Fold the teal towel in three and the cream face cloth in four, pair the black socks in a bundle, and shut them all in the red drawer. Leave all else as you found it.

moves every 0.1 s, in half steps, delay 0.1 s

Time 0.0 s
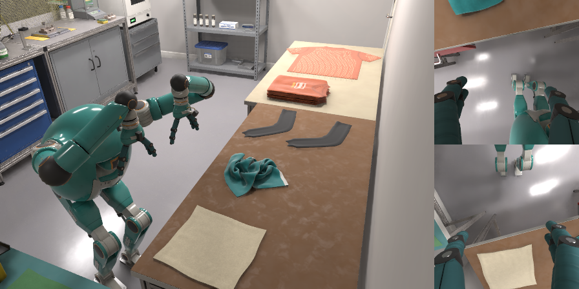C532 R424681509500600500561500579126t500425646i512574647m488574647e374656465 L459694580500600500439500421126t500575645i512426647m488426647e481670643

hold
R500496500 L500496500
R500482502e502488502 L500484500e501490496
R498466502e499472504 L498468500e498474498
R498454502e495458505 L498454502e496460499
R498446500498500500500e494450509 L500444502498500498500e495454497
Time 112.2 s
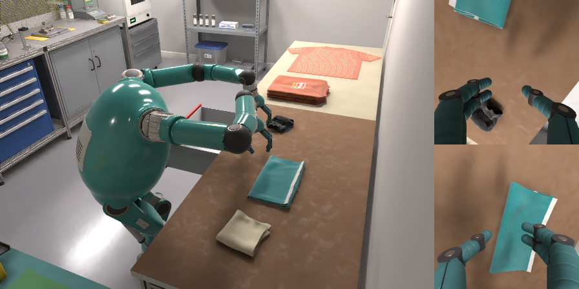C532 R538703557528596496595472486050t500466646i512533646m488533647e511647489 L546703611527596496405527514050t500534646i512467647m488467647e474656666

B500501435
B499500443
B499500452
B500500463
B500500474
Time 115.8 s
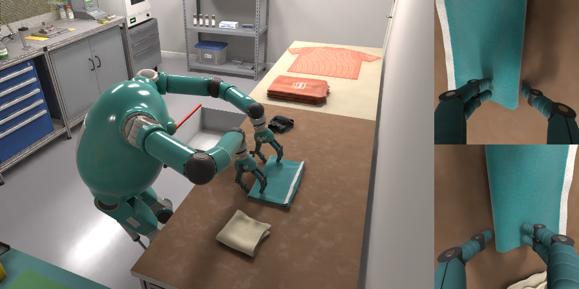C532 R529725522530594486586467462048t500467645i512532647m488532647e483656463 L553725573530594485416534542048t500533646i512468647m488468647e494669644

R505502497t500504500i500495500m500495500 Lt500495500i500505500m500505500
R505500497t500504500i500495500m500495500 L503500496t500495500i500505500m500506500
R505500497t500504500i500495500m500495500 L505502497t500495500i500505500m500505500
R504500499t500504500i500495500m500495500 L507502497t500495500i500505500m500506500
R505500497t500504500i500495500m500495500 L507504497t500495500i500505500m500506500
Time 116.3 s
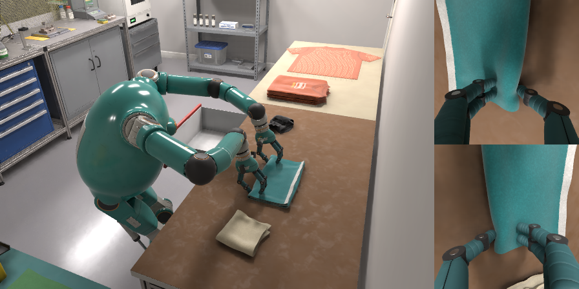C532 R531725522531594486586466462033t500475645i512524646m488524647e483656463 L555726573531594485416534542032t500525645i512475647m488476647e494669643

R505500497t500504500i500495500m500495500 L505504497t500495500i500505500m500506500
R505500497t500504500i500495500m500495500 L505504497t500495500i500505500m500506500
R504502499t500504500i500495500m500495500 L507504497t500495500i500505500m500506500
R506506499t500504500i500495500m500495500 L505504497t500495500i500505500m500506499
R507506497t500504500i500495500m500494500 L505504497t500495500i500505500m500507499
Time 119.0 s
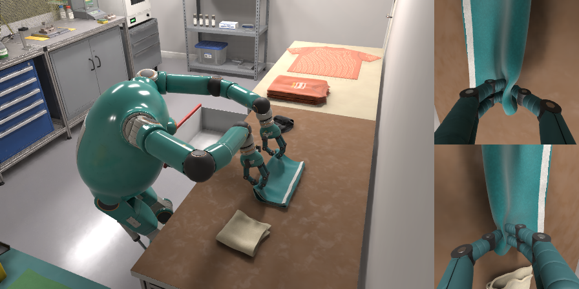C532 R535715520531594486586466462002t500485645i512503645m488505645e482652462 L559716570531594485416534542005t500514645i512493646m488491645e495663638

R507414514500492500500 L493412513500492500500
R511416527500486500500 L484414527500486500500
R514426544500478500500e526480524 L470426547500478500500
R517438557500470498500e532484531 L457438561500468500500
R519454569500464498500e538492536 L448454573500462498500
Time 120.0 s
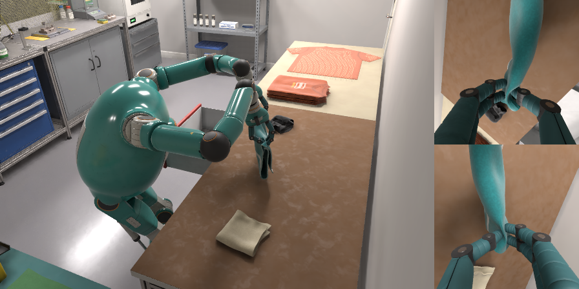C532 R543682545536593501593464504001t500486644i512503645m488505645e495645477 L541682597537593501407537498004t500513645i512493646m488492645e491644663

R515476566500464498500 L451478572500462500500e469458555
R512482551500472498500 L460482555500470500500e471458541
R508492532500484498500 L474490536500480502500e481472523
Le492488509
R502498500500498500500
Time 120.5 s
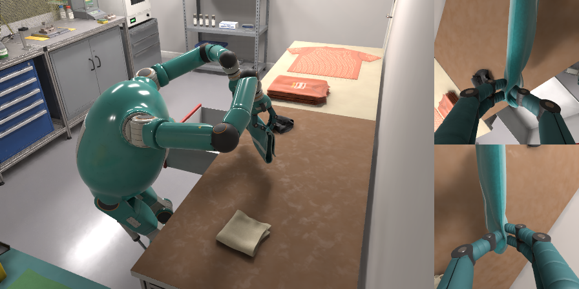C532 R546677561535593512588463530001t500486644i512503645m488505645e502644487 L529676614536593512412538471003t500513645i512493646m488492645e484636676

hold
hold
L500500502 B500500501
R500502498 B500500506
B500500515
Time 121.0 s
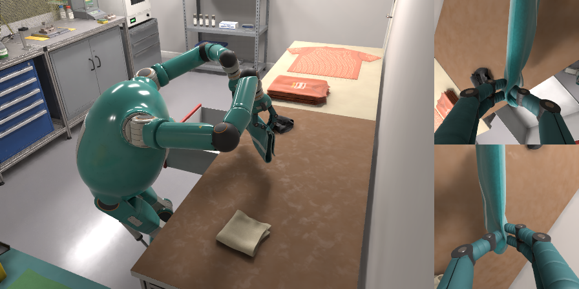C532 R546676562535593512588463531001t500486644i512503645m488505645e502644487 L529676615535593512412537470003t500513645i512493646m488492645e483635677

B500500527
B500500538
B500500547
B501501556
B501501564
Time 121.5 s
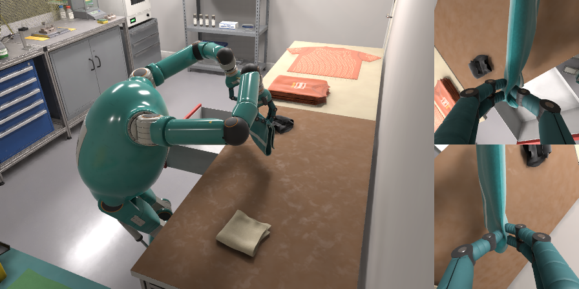C532 R548677578534593516584463540001t500486644i512503645m488505645e512644499 L524676628534593516416537461003t500513645i512493646m488492645e472635685

B500500570
B500500574
B500500577
B501500578
B501501578
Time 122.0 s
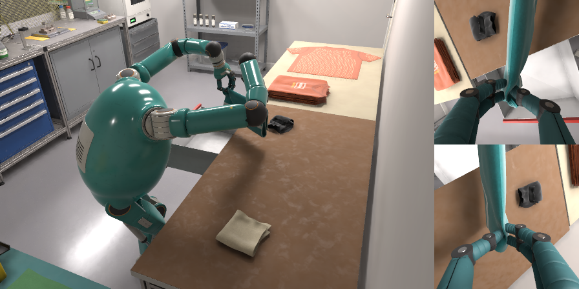C532 R543677616528593524570463561001t500486644i512503645m488505645e529644531 L507676659528593524429537440003t500513645i512493646m488493645e442635700

B501501577
B500500574
B500500569
B500500562
B500500554
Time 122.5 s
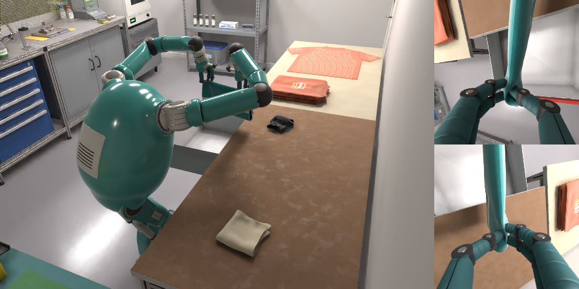C532 R528677654520593531550463578001t500486644i512503645m488504645e538644568 L482676685521593531449537422002t500512644i512493646m488493645e408635706

B500500545
B501501536
B501501525
B500500514
hold
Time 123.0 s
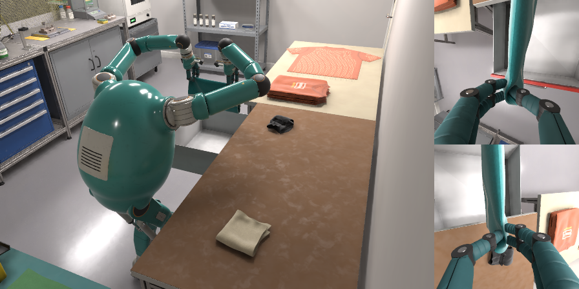C532 R515677673515593534538463585000t500486644i512503645m488504645e539644590 L464676697515593534462537415002t500512644i512493646m488493645e388635705

hold
hold
hold
hold
hold
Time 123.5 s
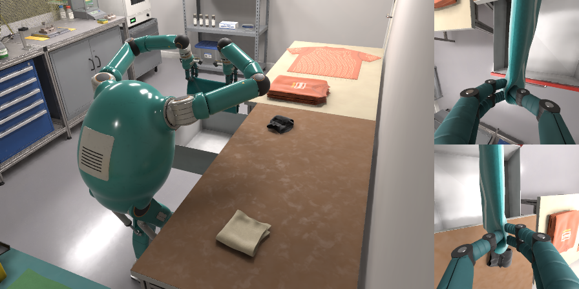C532 R514677674515593534537463585000t500486644i512503645m488504645e539644591 L463676697515593534463537415002t500512644i512493646m488493645e387635705

R500500500 L500500500500500500500
R500500500 L500500500
hold
hold
hold
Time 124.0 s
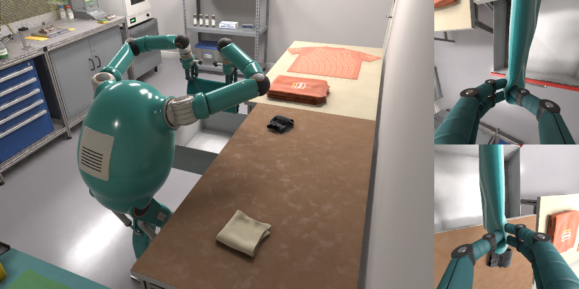C532 R514677674515593534537463585000t500486644i512503645m488504645e539644591 L463677697515593534462537415002t500512644i512493646m488493645e387635705

R506520511 L504520511
R511546525502500498500 L511544525502500498500
R519572538504500499500 L519572538504500499500
R523588548504500499500 L523588548504500499500
R524598554505500497500 L524600552505498497500
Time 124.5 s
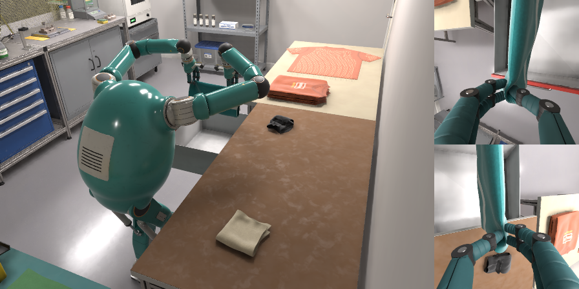C532 R516685679516592535537461585000t500486644i512503645m488504645e539649593 L465685702516592536462539416002t500512644i512493646m488493645e387640706

R525602556505500497500 L524602554
R525604556507500497500e491550525 L524602554505500497500
R524602554e489548522 L526602554505500497500
R526604554507498497500e484554529 L526604554505500497500
R526604554507500497500e480556531 L526604552505500495500
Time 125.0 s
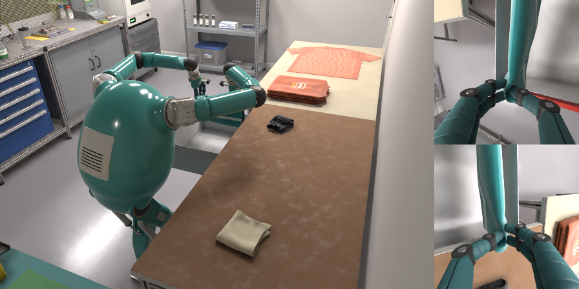C532 R522712693517591539536458583000t500486644i512503645m488504645e536662600 L472712716516591539463542417002t500512644i512493646m488493645e389655708

R521602547507500497500e478552528 L523602546505500495500
R515598538 L517600536505500497500i500525486
R507590516 L507590516
R499582496502500498500 L499582496502500498500
R491570476 L491570476
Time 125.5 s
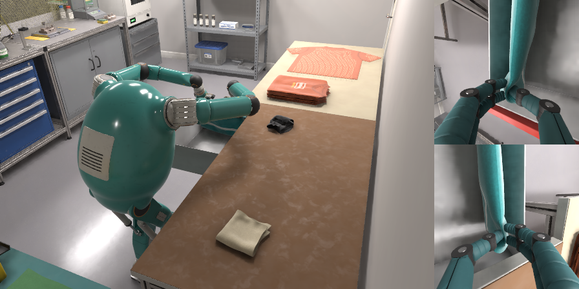C532 R527738704518589542535454582000t500486644i512503645m488504645e531676607 L477738726518589542464546419002t500512644i512493646m488493645e393669706

R483556462 L484556460
R478542449 L475544450
R475532444 L473534443
R475534442 L473534442
R476540446e511514464 L474540446500498500500
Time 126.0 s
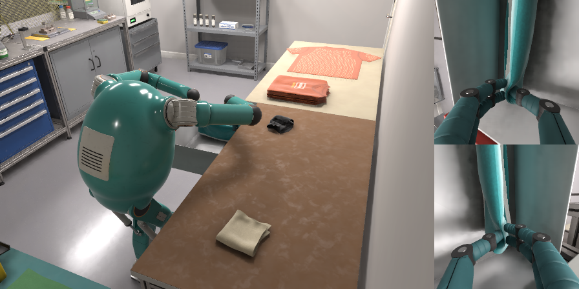C532 R522753693519589543535453581000t500486644i512503645m488504645e533684599 L472753715519588543464547419002t500512644i512493646m488493645e392678705

R480548449 L477548451
R481550453 L480550455
R482548458500500498500 L482550458
R485546464 L483546462
R488542471 L485540473
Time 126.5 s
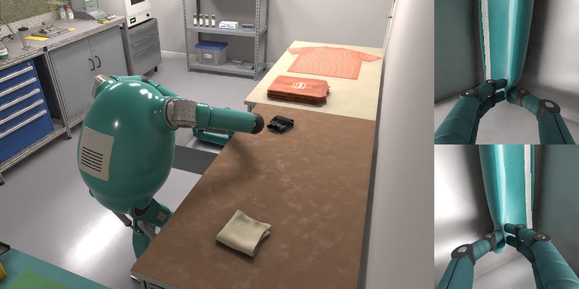C532 R517765680519588543535453581000t500486644i512503645m488504645e535690590 L466765702519588543465547419002t500512644i512493646m488493645e391686703

R490536478 L490534478
R494520489 L494520489
hold
L500500502
hold
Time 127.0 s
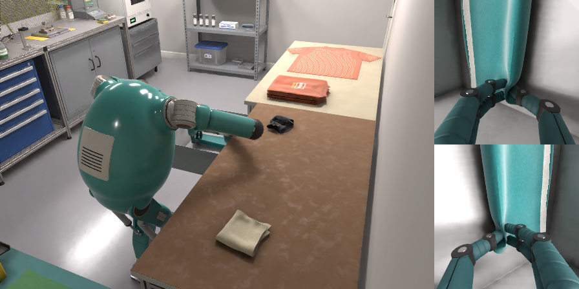C532 R514772675519588543535453581000t500486644i512503645m488504645e534694587 L464772697519588543465547419002t500512644i512493646m488493645e391691701

L500500500
hold
Rt500520490i500488494m500488494 Lt500476486i500519490m500516492
R500500498t500488504i500521505m500520505 Lt500492495i500503497m500502498
Rt500454504i500552504m500553504 Lt500508500i500488500m500488501
Rt500450501i500558500m500552502 Lt500512502i500485501m500484502
Rt500458496i500544496m500542496 Lt500513502i500485501m500484502
Rt500474495m500521495 Lt500508501m500491501
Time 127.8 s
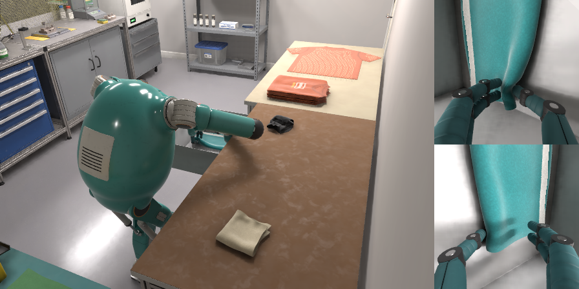C532 R515771675519588543535453581085t500450649i512552650m488551650e534694587 L464772697519588543465547419022t500521645i512482646m488481646e391691701

Rt500479495i500508498m500510497 Lt500502500i500497500m500498500
Rt500481495 Lt500499500
Rt500482494
R499514494t500483494 Li500501500
Rt500484495
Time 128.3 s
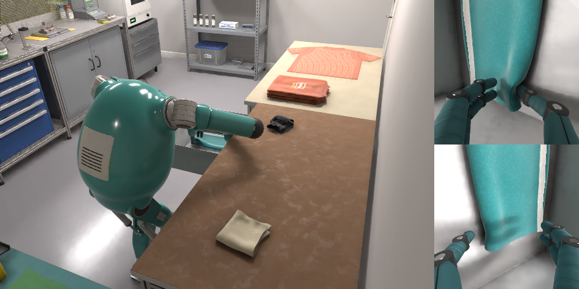C532 R515770675519588543535453581113t500435645i512565647m488565647e534693587 L464772697519588543465547419031t500524646i512476647m488476647e391691701

hold
Rt500488497
Rt500490497 L500500498
R498516491t500491498
R498514491t500492498
R498514491502500500500 L500498500
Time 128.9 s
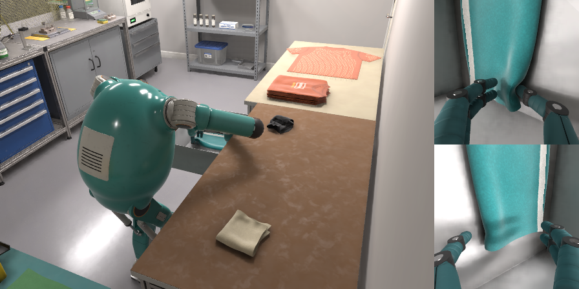C532 R515770675519589542535454581116t500432644i512565647m488565646e534693587 L464772696519588543465547419031t500524646i512477647m488477647e391691701

R498514491t500492498 L500498498
R493512484500500500500t500492499 L496496491
R489508473 L490492480498500502500
R487502465498500500500t500493499 L487490473496500501500
R485498464498500502500e508492481 L488488469496500501500
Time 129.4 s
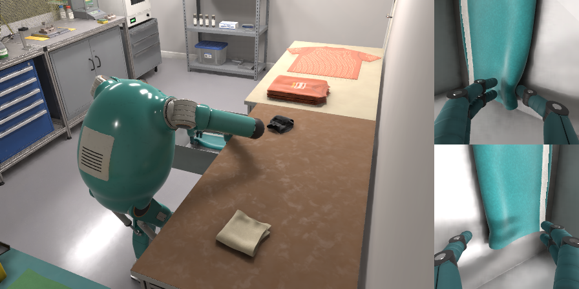C532 R513770673518589542535454582117t500431645i512565647m488565646e535693586 L463771694518589543465546419031t500524646i512477647m488477647e391691701

R486482469498500502500t500497499e511480486 L488478471495500503500
R487460475495500503500t500502500 L487460473491500504500
R490440480489498504500t500506501 L490440480489500506500
R494424489487496505500t500506501 L494426489487498505500
R495408497485490505500t500505501 L496420497487494505500
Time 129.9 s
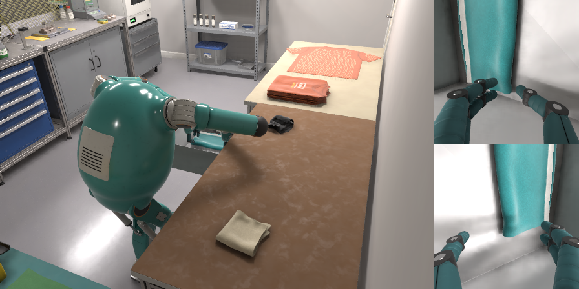C532 R510762665516591537536460584120t500429644i512565647m488565646e538687582 L459762687516592537464540416031t500524646i512477647m488477647e390686703

R493400503485482505500 L494420501485490505500
R494394507483472505500 L493418505483484505500
R494388511481466502500e505426526 L493416513483480505500
R493382515481460502500 L495418515482478507500
R493382515481458502500 L493418515482476507500
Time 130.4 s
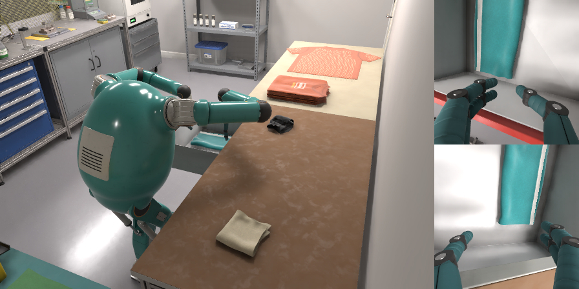C532 R509735665507596525519474594115t500433645i512565647m488565646e541669586 L458740687509597524472526407031t500524646i512477647m488477647e387673707

R506386511481456502500 L488420518483472505500
R523388509482452500500 L482420521483470503500
R553408501486448497500 L470434527484464501500
R582434490491446494500 L460450529484460501500
R604462482496450491500 L456468528486460499500
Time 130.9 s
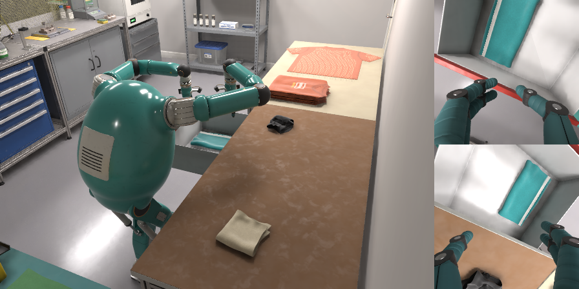C532 R514705667499599512477489597115t500433645i512565647m488565646e540655591 L453719692502600510498510400031t500524646i512477647m488477647e381663710

R613482478500454490500e510484459 L454482527490460498500
R615496476502456490500e510492461 L452492527492462498500
R615496476502458490500e508494463 L452492527492462498500
R615496476502458488500 L454492525490462498500
R615498476502458488500 L454492525490464498500
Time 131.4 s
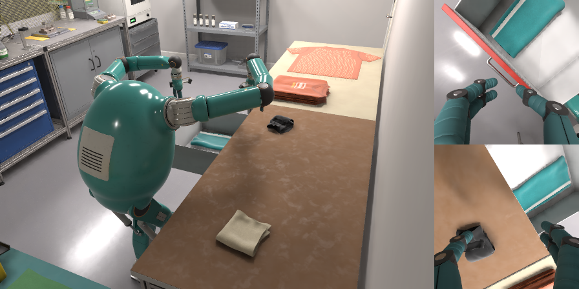C532 R543700662503599511438493578115t500433645i512565647m488565646e542651581 L440713700502600500535500406031t500524646i512477647m488477647e366661711

R611498477502458490500 L454494525492464498500
R604498478502460490500 L456494524492466498500
R588498481502468490500 L463494521494472499500
R564498486502476492500 L473496515496480499500
R536498493501486496500 L484498509498488500500
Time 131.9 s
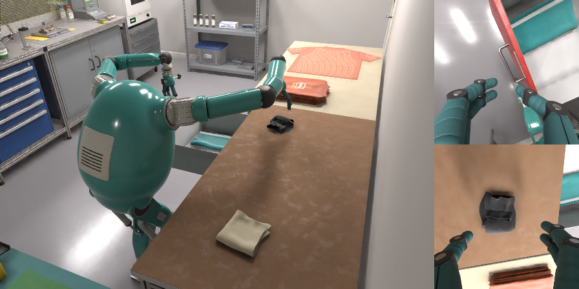C532 R572699656507599515414498551115t500433645i512565647m488565646e543652578 L429711706505600494562492422031t500524646i512477647m488477647e351659710

hold
hold
hold
R502514500
R506534501
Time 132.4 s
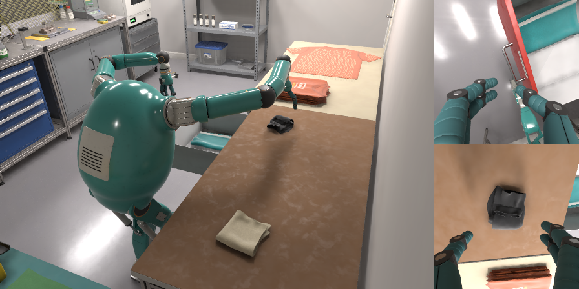C532 R577699655508598516411500546115t500433645i512565647m488565646e543652578 L427711707506600493566491426031t500524646i512477647m488477647e349659710

R508556502
R508568502498500498500
R508570502
R505566503
R504558501
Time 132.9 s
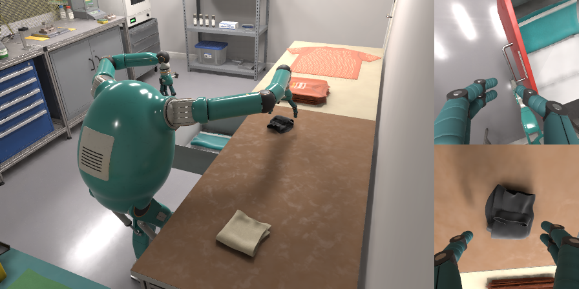C532 R579713656509599515411501546115t500433645i512565647m488565646e543658579 L427711707505600493566491426031t500524646i512477647m488477647e349659710

R502552500
R502546500
R502540500
R502526500
R500514502
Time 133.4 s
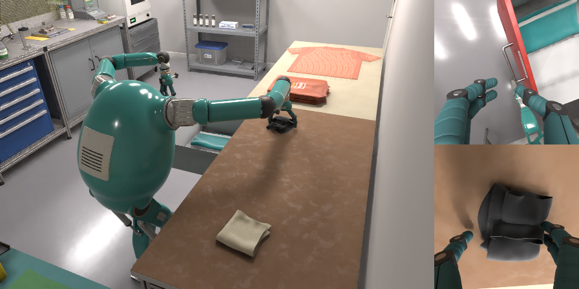C532 R579727656509599515411501546115t500433645i512565647m488565646e543664579 L427711707505600493566491426031t500524646i512477647m488477647e349659710

hold
hold
hold
Ri500499501
Rt500504500i500494500m500495500
hold
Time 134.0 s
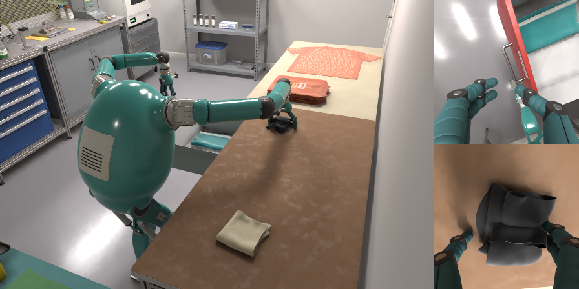C532 R579728656508598516411500546115t500434645i512566646m488565646e543665580 L427711707505600493566491426031t500524646i512477647m488477647e349659710

R500504500t500504500m500495500
Rt500503500i500492501m500495500
Rt500503500i500492501m500495500
R502504498i500492501m500494500
Rt500503500i500492501m500494500
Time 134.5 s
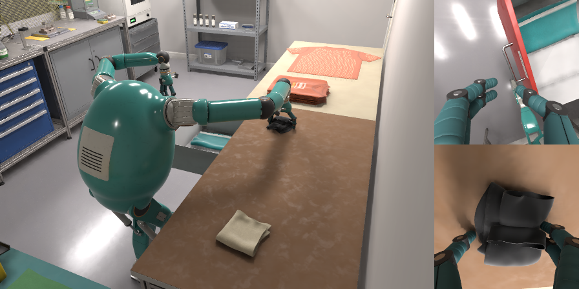C532 R579728656508598515411500546103t500439645i512562645m488557646e543665580 L426711707505600493566491426031t500524646i512477647m488477647e349659710

Ri500491501m500494500
Rt500503500m500494500
Rt500503500i500491501m500494500
Rt500503500i500491501m500494500
Rt500503500m500494500
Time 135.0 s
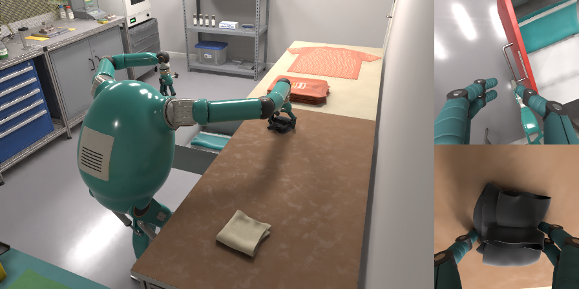C532 R579728656508598516411500546093t500443645i512559645m488549646e543665580 L426711707505600493566491426031t500524646i512477647m488477647e349659710

R502506498t500504500i500491501m500494500
Rt500504500m500495500
Rt500504500i500491501m500495500
R502504498t500504500m500495500
Rt500504500i500491501m500495500
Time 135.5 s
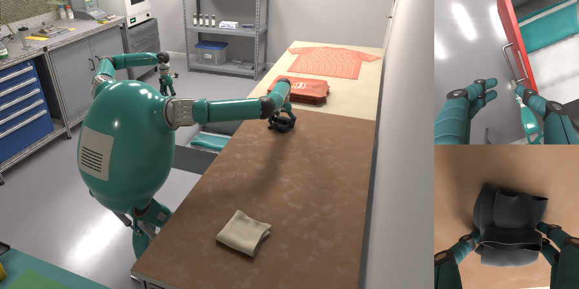C532 R579728656508598516411500546083t500448645i512556645m488541646e543665580 L426711707506600493566491426031t500524646i512477647m488477647e349659710

Rt500504500m500495500
Ri500492501m500495500
Rt500503500i500492501m500495500
Rt500503500m500495500
R503506496t500504500m500495500
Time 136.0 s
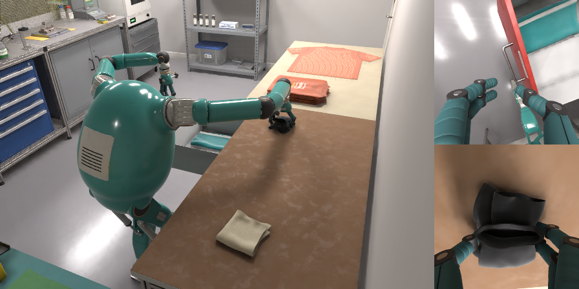C532 R579727657508598516411500546074t500453645i512552646m488535646e543665580 L426711707506600493566491426031t500524646i512477647m488477647e349659710

Rt500504500i500493501m500495500
Rt500505500i500498501m500495500
R503504496t500505500m500495500
Rt500505500m500495500
R500506498t500505500m500495500
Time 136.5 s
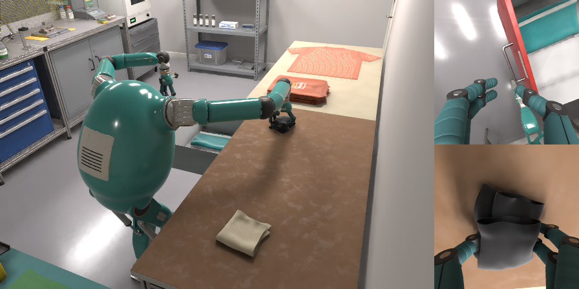C532 R579727656508598516411500546065t500459645i512553646m488529647e543665580 L427711707505600493566491426031t500524646i512477647m488477647e349659710

R500506498t500505500i500498501m500495500
Rt500505500m500495500
Rt500505500m500495500
Rt500505500m500495500
R500504498t500505500m500495500
